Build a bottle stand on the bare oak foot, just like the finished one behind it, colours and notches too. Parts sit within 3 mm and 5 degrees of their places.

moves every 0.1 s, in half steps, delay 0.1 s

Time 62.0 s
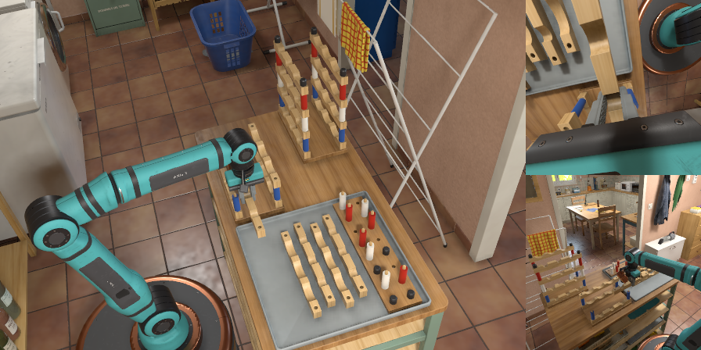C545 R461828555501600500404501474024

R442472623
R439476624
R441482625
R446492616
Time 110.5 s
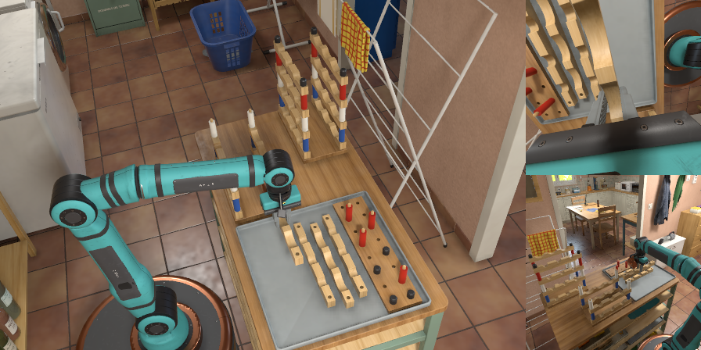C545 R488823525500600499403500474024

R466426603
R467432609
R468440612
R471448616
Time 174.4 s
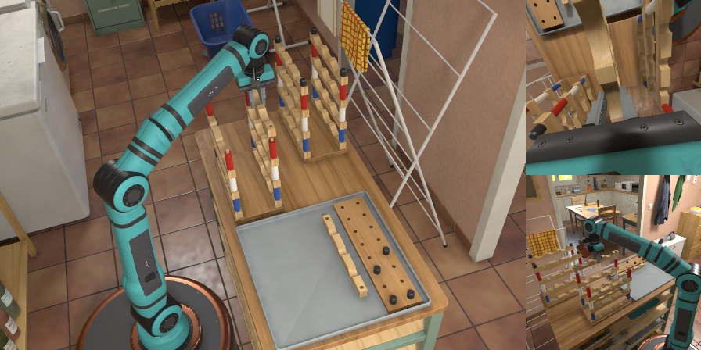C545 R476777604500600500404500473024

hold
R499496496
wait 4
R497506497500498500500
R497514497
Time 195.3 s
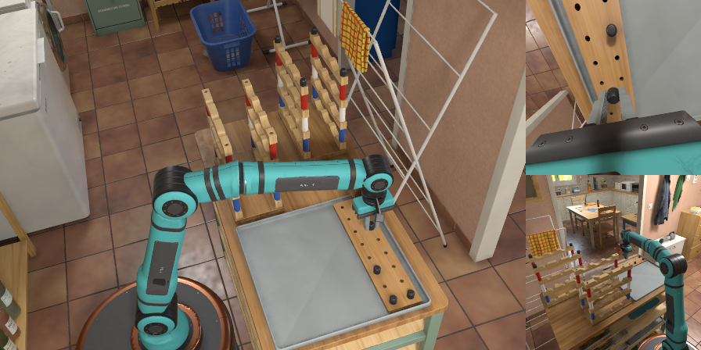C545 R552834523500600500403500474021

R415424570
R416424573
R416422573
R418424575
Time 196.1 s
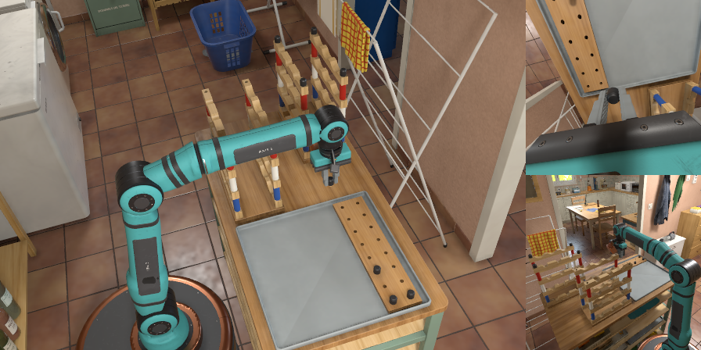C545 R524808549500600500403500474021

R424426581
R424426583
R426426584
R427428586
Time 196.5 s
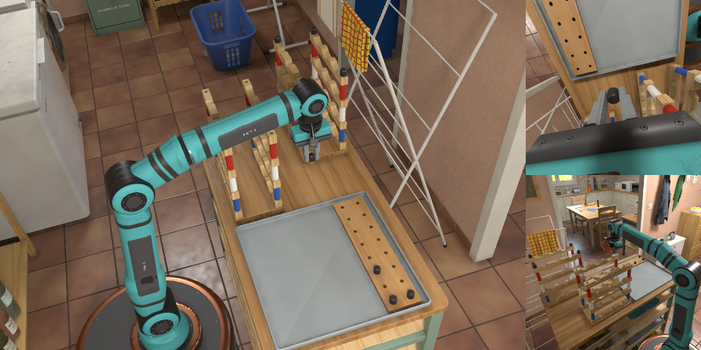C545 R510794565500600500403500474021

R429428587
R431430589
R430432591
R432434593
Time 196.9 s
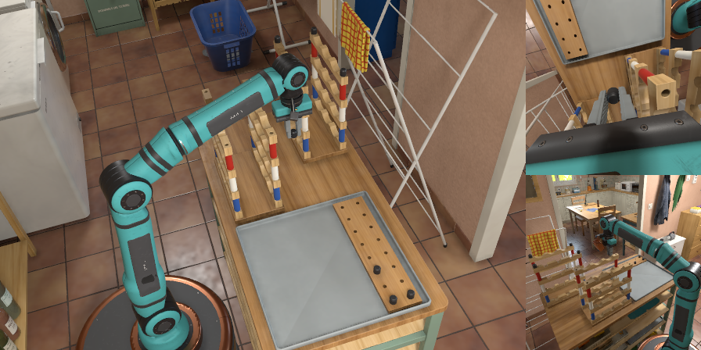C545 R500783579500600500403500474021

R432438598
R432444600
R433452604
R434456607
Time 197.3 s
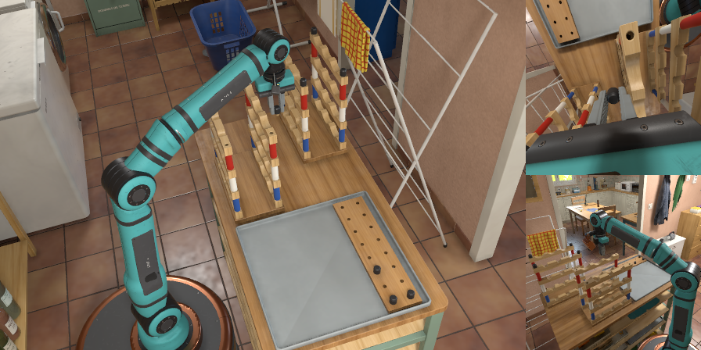C545 R488773596500600500403500474021

R434464609
R437470612
R437478613
R440484614
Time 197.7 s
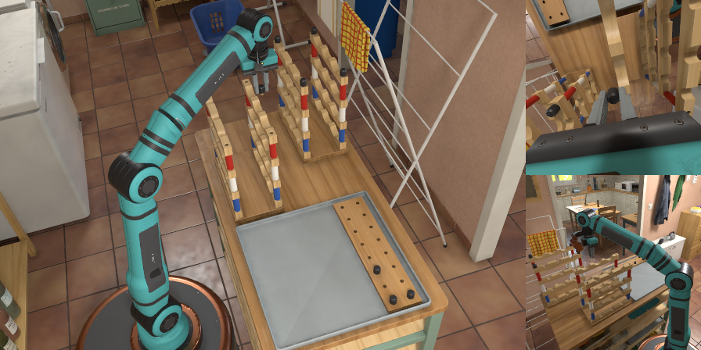C545 R477767615500600500403500474021

R445494605
R454504593
R466514563
R479522538
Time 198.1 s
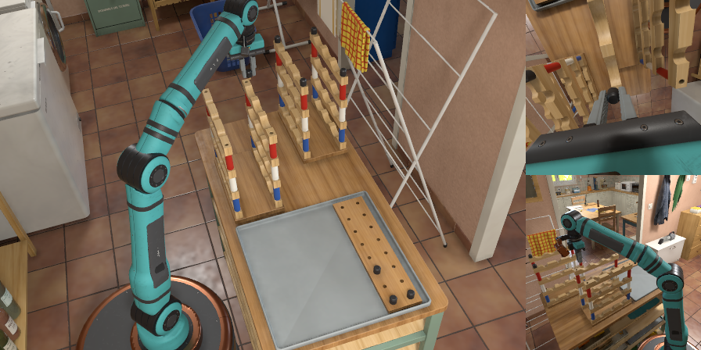C545 R469767634500600500403500474021

R490518516
hold
hold
hold
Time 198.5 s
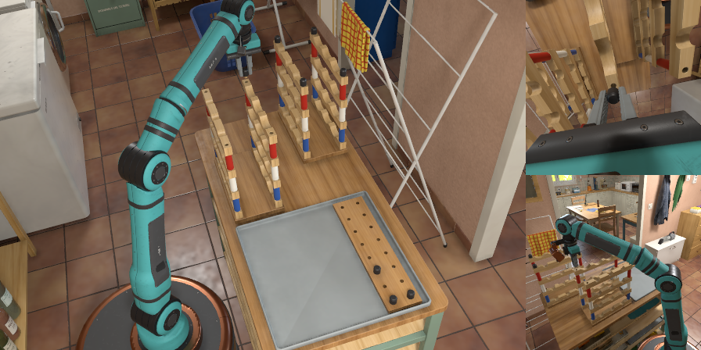C545 R467770637500600500403500474021

hold
hold
hold
R497496495
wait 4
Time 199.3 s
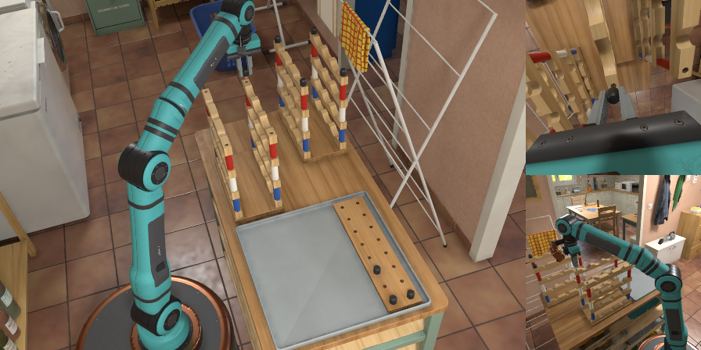C545 R467770637500600500403500474021

R497506497
R497514497
R497518497
R497518497
R499516498
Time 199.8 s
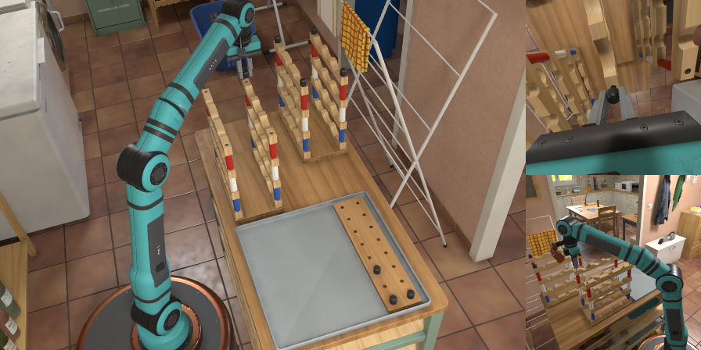C545 R467773637500600500403500474021

R499514498
R499514498
R497512497
R497510497
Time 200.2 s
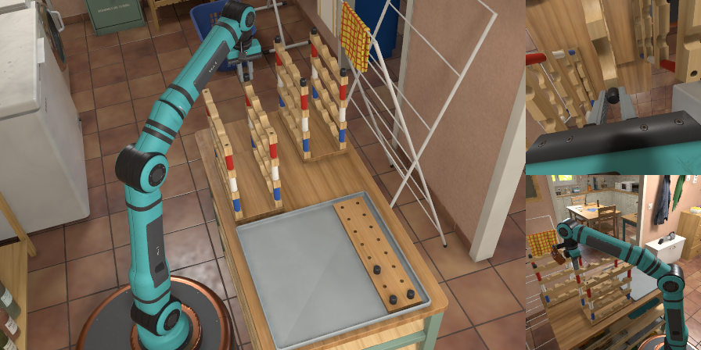C545 R467776637500600500403500474021

R497508497
hold
hold
hold
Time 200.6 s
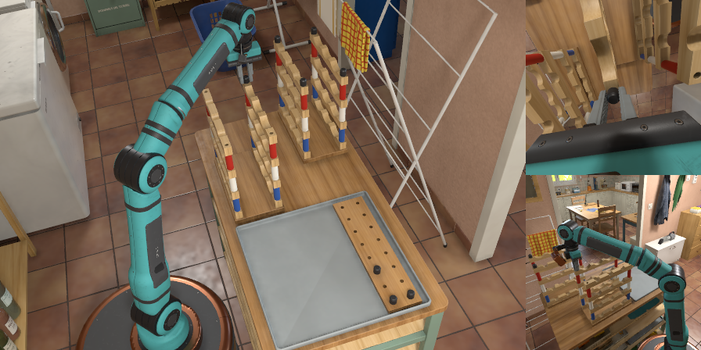C545 R467777637500600500403500474021

R499500498500500500522
R497494497
R497478497
R497454495
R501440490
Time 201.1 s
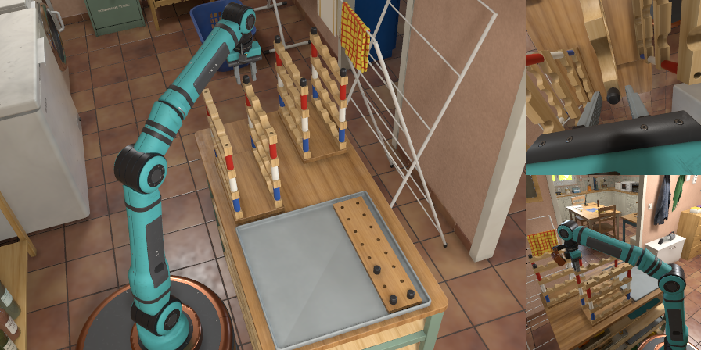C545 R467775637500600500403500474043

R510436480
R524450457
R539466432
R554488407
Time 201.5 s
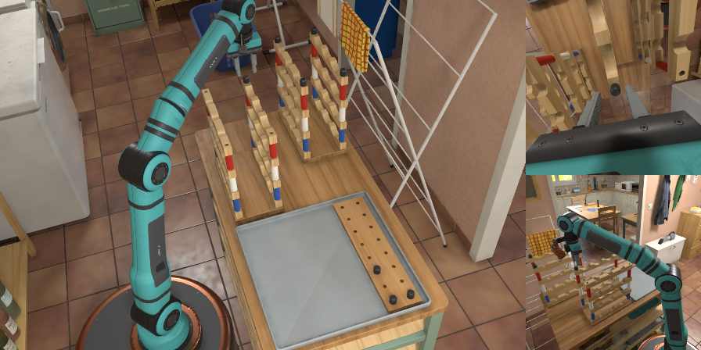C545 R470766632500600500403500474043

R564504391
R568522386
R568530386
R567538388
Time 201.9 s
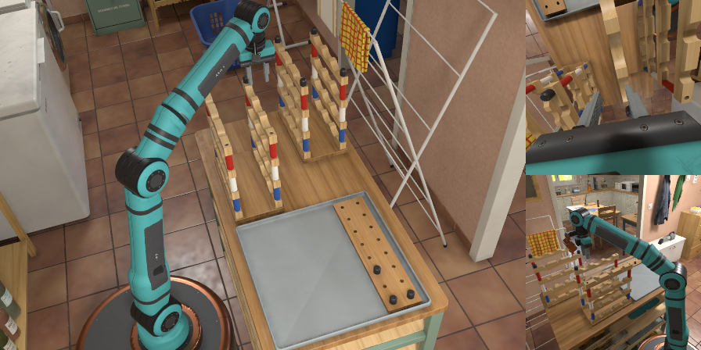C545 R481767614499600501403499474043

R567544390
R567550390
R564554391
R564558393
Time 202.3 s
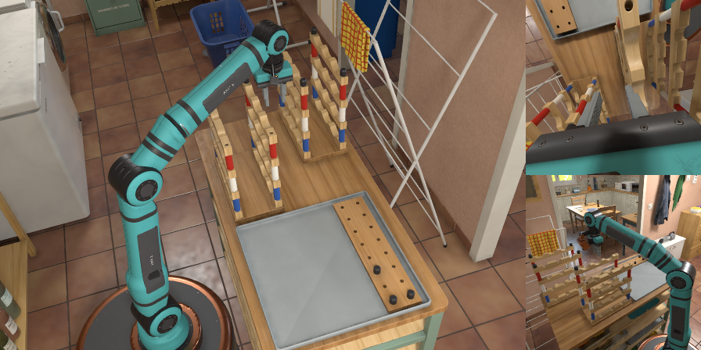C545 R493776596499600501403499474043

R563560395
R563562395
R563562395
R561564394
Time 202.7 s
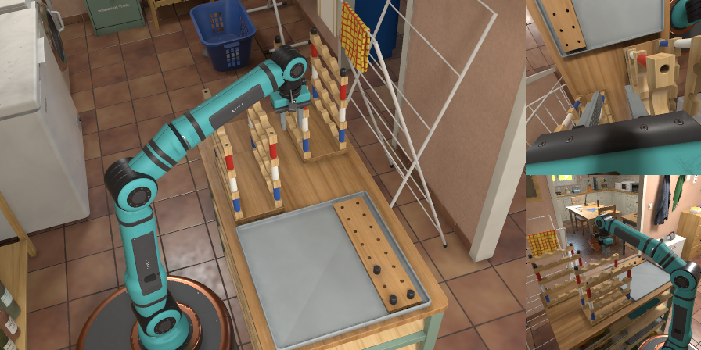C545 R504786578499600501403499474043

R563564397
R563566397
R563566397
R563566397
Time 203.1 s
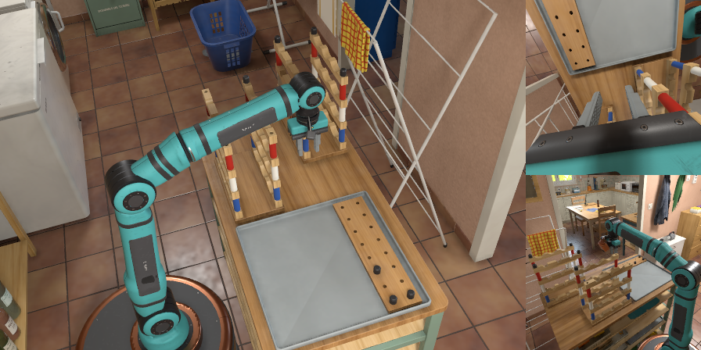C545 R516798560499600501403499474043

R561564396
R561564396
R562566399
R562566399
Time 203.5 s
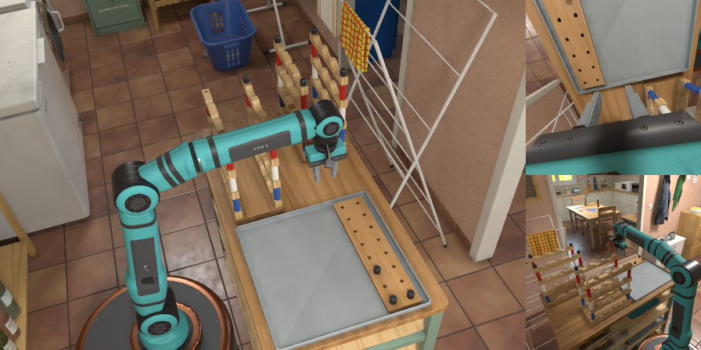C545 R528811540499600501403500474043

R562566399
R563564397
R563568397
R562568399
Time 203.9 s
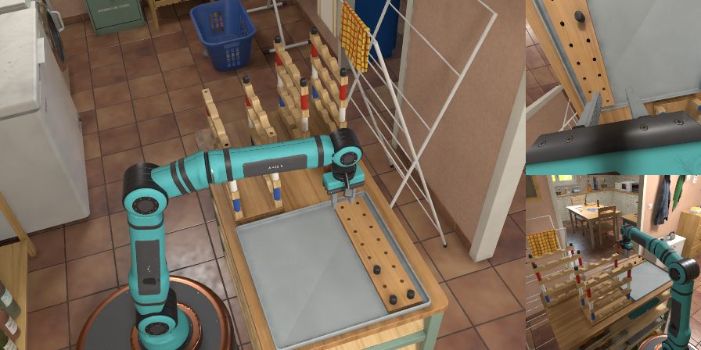C545 R538822525499600501403500474043

R562568399
R562568401
R560568400
R555570409
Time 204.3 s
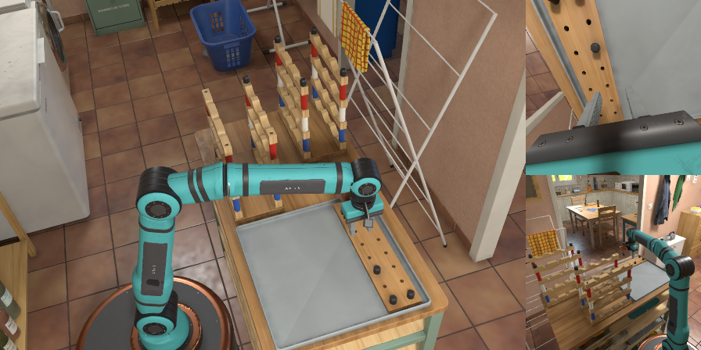C545 R549834507499600501403499474043

R548570422
R530562448
R516552471
R505530489
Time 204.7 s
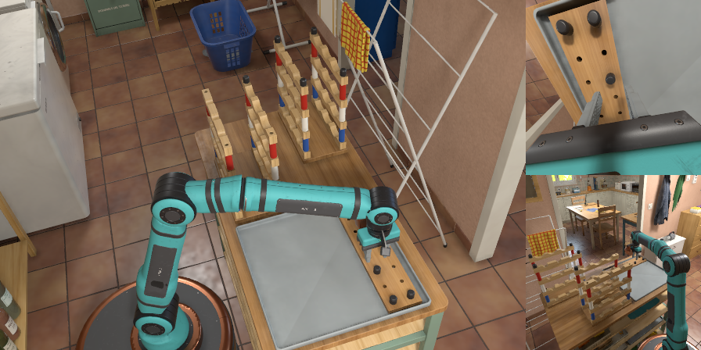C545 R557847494499600501403500474043

hold
hold
hold
R498498501
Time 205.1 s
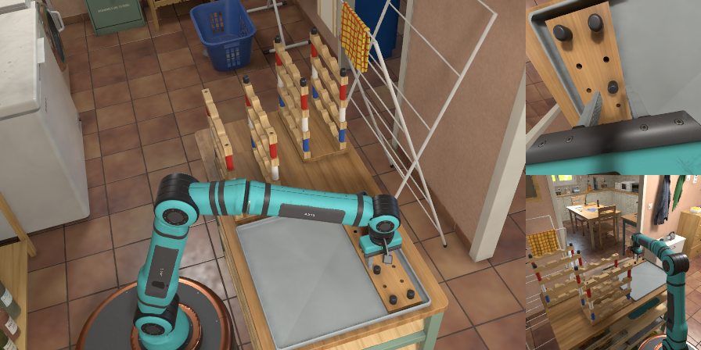C545 R557849494500600500403500474043

hold
R498498501
R497498503
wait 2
R499498502
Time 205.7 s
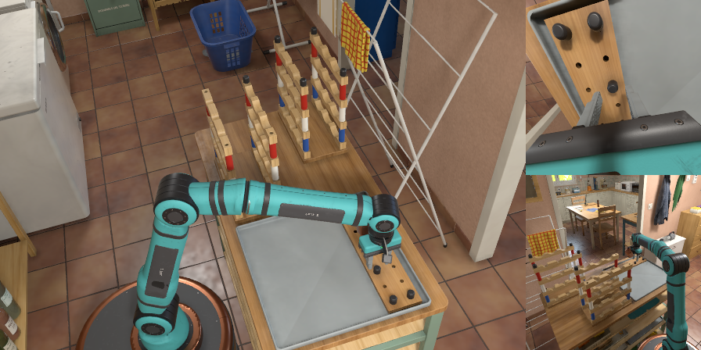C545 R557849494500600500403500474043

hold
hold
R498516499
R498534499
R498548499501498498500
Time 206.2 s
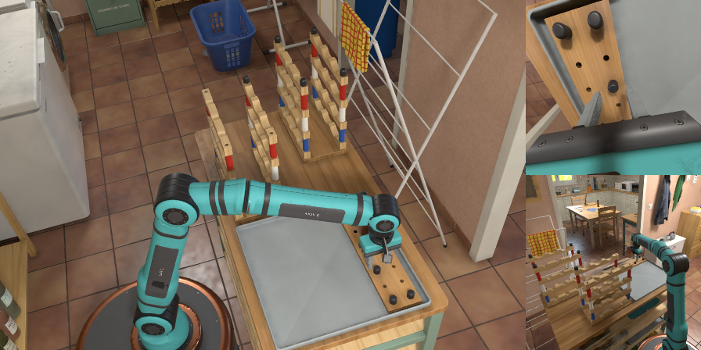C545 R558851495500600500403500474043

R500546500
R498530499
hold
hold
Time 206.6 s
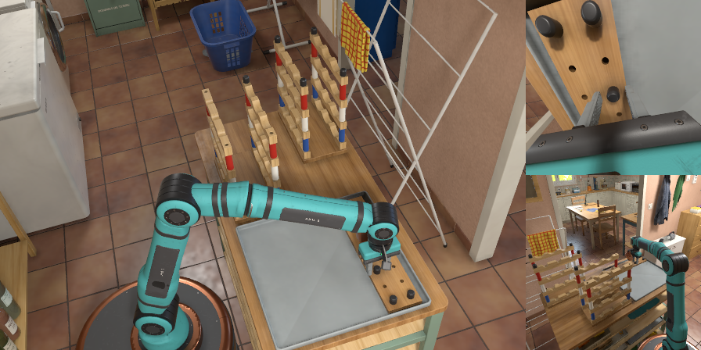C545 R558858494500600501404500473043

R498496501500500500460
R498498501500500500460
R499498502500500500460
hold
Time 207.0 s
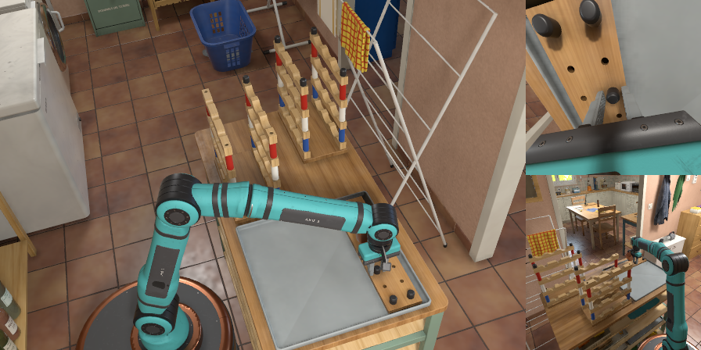C545 R558858495500600501404500473021

R498494499
R498480499
R498460501
R495436511
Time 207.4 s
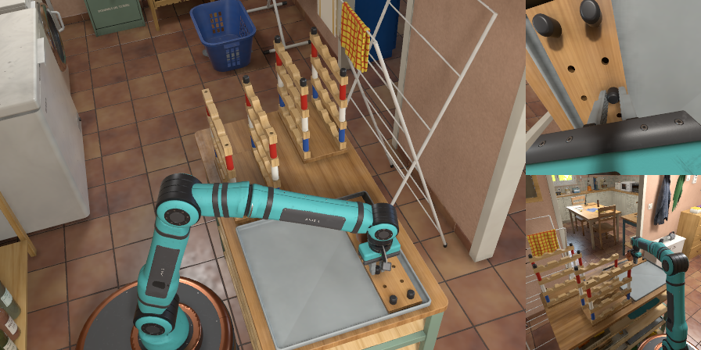C545 R558857495500600501404500473021

R489422526
R478416550
R467416574
R458418590
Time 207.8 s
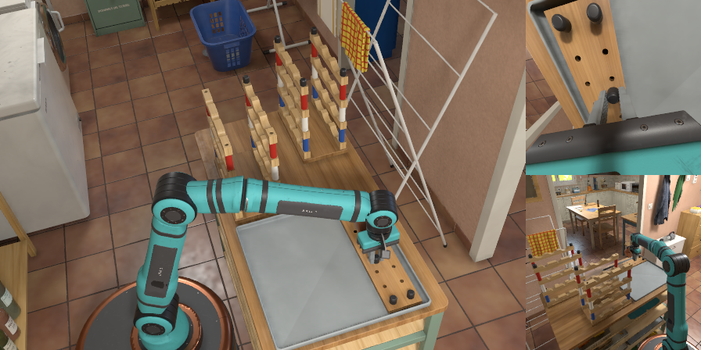C545 R556844500500600500404500473021

R454420599
R449424600
R447426600
R446426599
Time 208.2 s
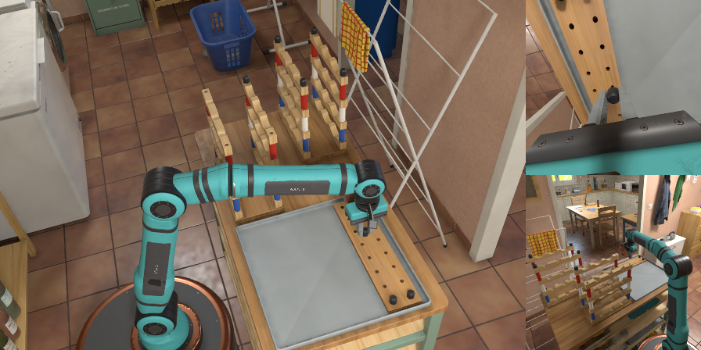C545 R548831517501600500404501473021

R446426597
R444426597
R440426596
R437426594
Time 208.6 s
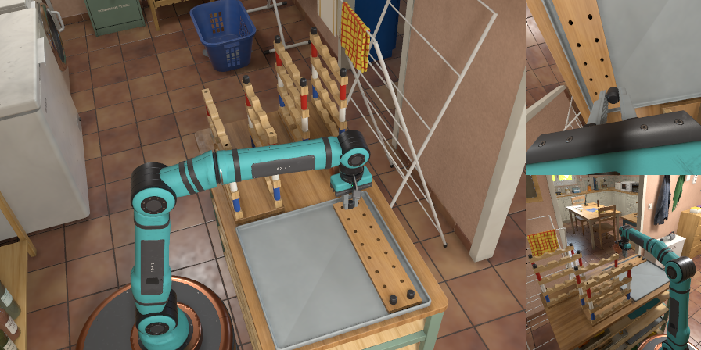C545 R539818534501600500404501473021

R437426593
R435426592
R433426591
R432426589
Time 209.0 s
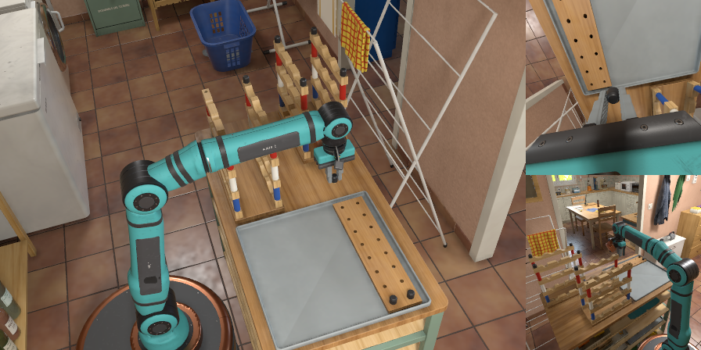C545 R528806550501600500404501473021

R428426588
R427426585
R425426585
R423428583
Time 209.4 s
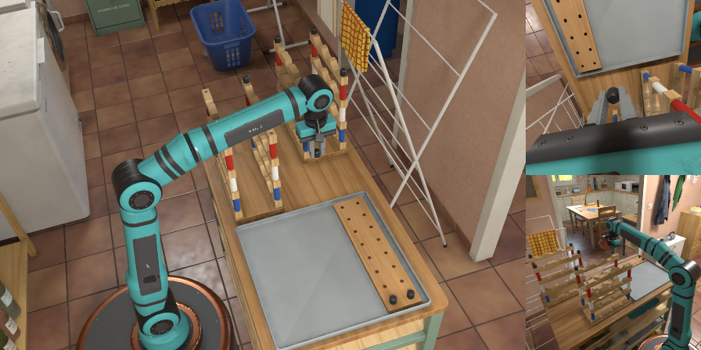C545 R516793566501600500404501473021

R421428582
R418430579
R416430578
R412432577
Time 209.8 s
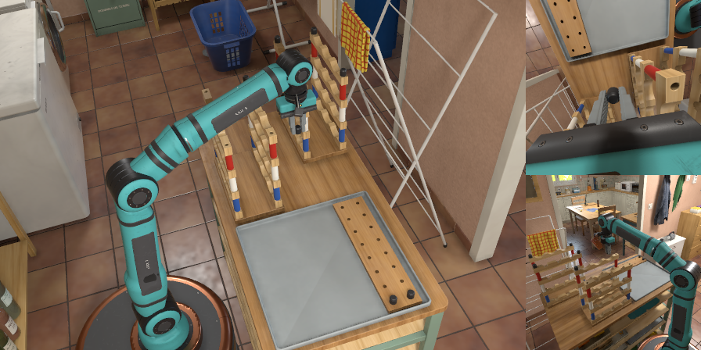C545 R503782580501600500404501473021

R410436579
R406444578
R402452577
R398460575
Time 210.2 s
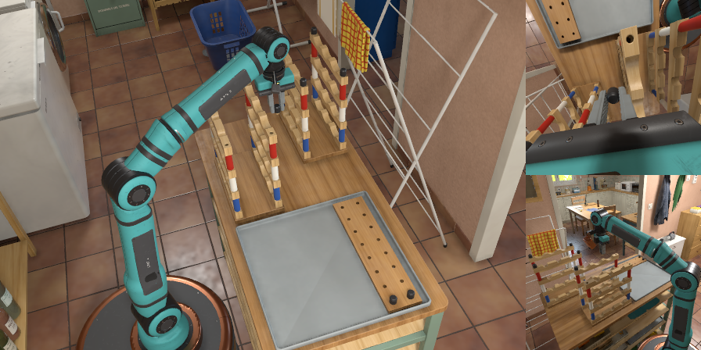C545 R487771594501600500404501473021

R394468574
R390474573
R388480573
R387486570
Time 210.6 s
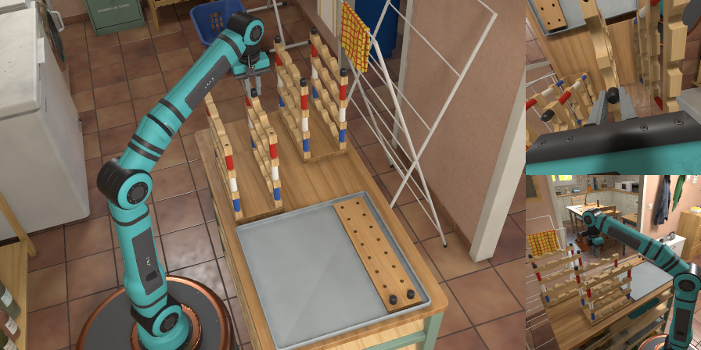C545 R469766607501600500404501473021

R386490568
R382494565
R383500563
R389508554
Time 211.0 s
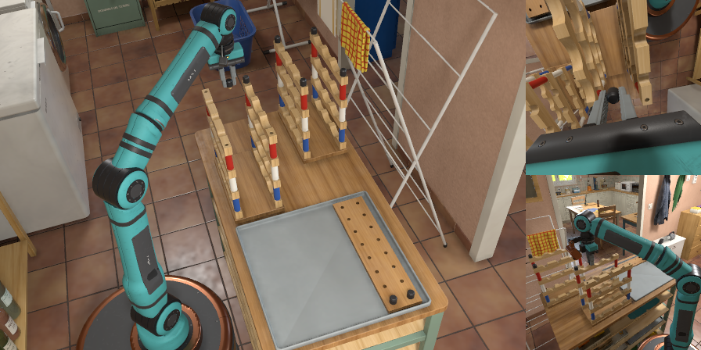C545 R447764621501600500404501473021

R404516546
R431524531
R458530517
R479524507
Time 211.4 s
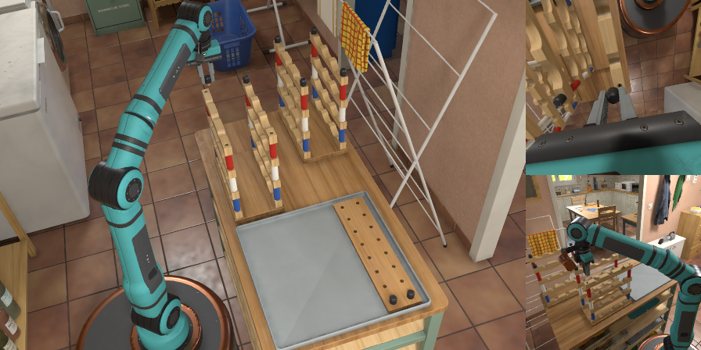C545 R434768628501600500404501473021

hold
hold
hold
hold
hold
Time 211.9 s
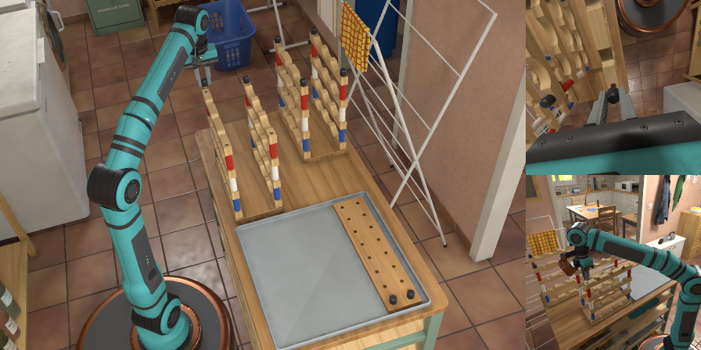C545 R433770628500600500404500473021

hold
R497496495
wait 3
R499498498
hold
hold
R499506498500502500500
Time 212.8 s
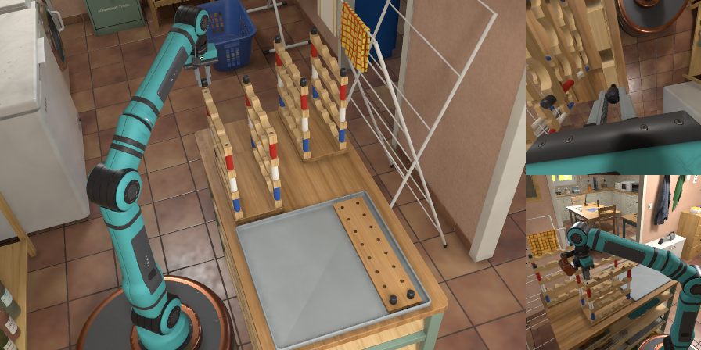C545 R433770628500600500404500473021

R498514499
R498518499
R496518499
R497516497
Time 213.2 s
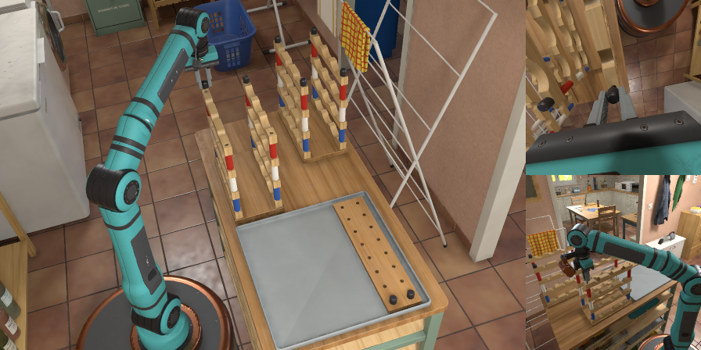C545 R433773628500600500403500474021

R497514497
R499512498500500500500
R499512498
R498512499
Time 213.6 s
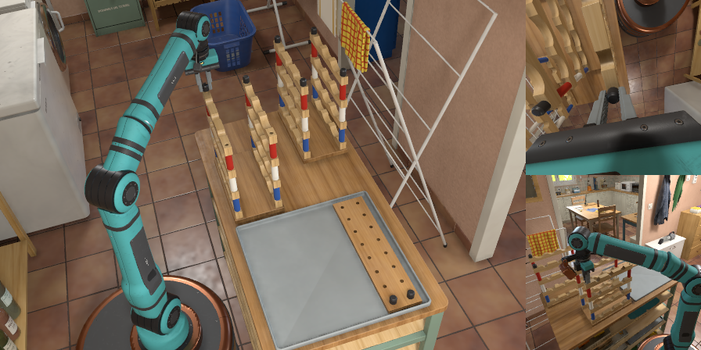C545 R433776628500600500403500474021

R497510497
hold
hold
R498502499
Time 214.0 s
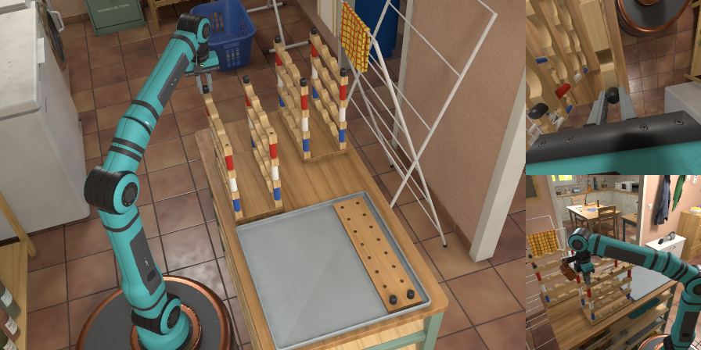C545 R433777628500600500403500474021

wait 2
R499500498500500500522
R499496498
R497478497
R497456495
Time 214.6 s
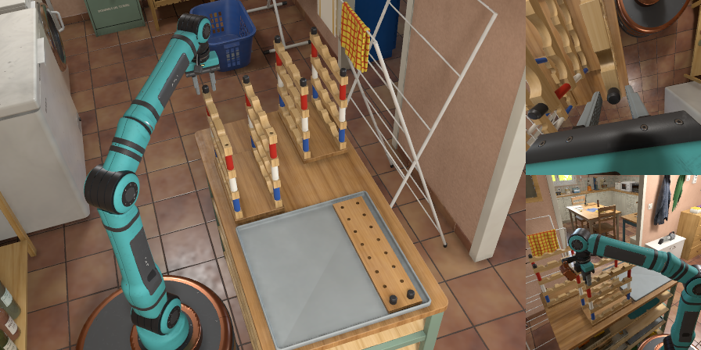C545 R433776628500600500403500474043

R502438492
R509434484
R526442464
R543456441
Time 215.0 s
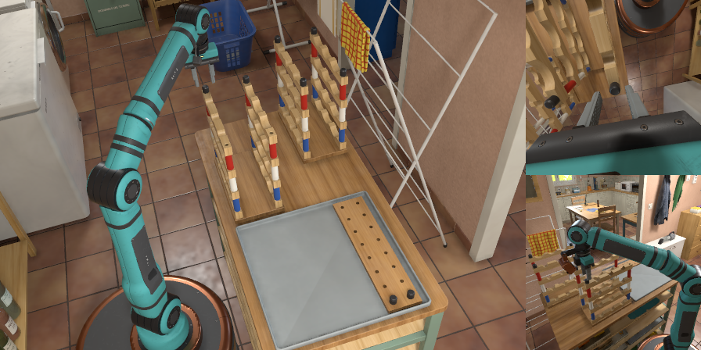C545 R435766625500600500403500474043

R562472417
R573486404
R580498395
R582506396
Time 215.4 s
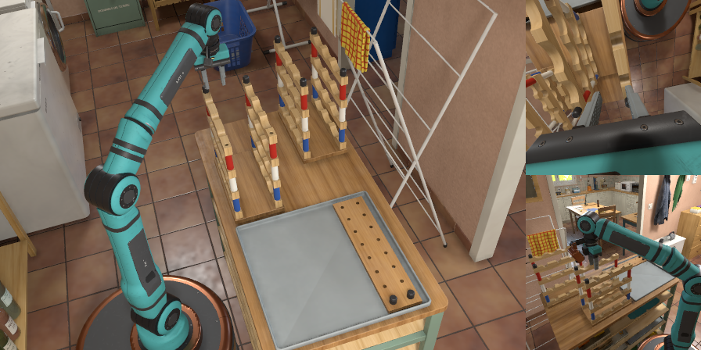C545 R447763610500600501403500474043

R582512396
R582516394
R582518394
R584520396
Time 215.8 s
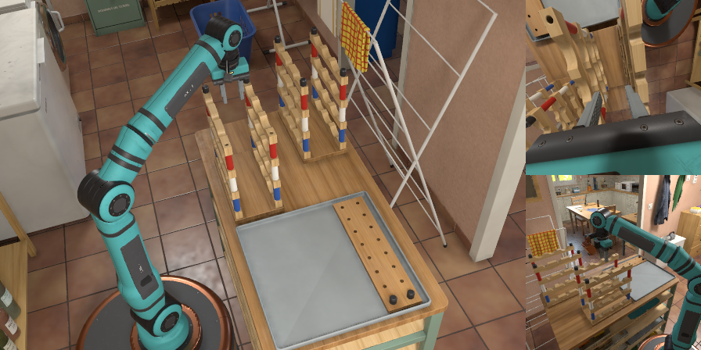C545 R462766593499600501403500474043

R584522396
R582524396
R582526396
R582526396
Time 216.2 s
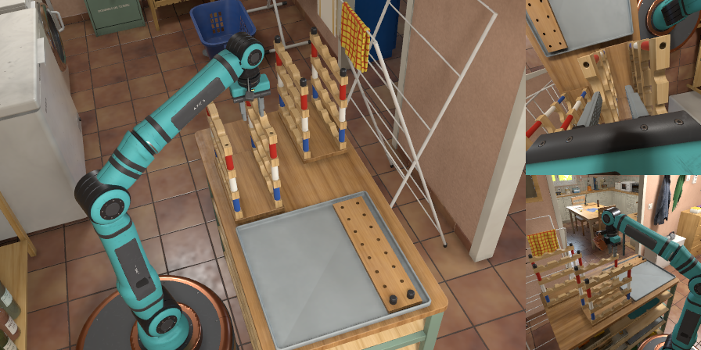C545 R476770575499600501403500474043

R582530396
R582534396
R581536398
R581538398
